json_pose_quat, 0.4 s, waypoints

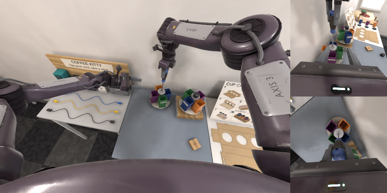R 644 -128 312, 1 0 -100, 81 -59 1, 33. L 587 26 286, 13 -93 -34, -99 -15 1, 52. Base. Camera 131 0 793, 58 -1 -82, -1 -100 0
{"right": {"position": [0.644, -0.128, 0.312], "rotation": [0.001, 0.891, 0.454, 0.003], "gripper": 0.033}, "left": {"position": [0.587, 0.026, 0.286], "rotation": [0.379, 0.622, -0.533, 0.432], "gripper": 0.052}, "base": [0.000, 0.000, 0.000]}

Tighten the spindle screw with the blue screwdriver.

{"right": {"position": [0.644, -0.128, 0.304], "rotation": [0.000, 0.761, 0.649, 0.003], "gripper": 0.000}, "left": {"position": [0.587, 0.025, 0.286], "rotation": [0.377, 0.623, -0.532, 0.432]}}
